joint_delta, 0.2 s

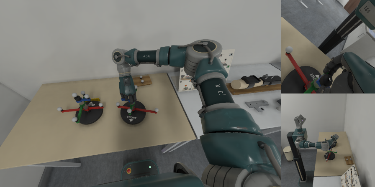R joints 96 18 -105 83 -53 98 57, 450 -7 184, 1 0 -100, -100 -10 -1, 28, tips 15 23 125, 24 67 126, 6 67 126, -10 41 66, -21 39 59. Torso joints 798. Base. Head -8 52. Camera 129 -12 632, 61 -8 -79, -14 -99 0

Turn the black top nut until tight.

R500506500501500499502497t500498500i500494500m500494500r500500500l500500500 B500500500 E500500
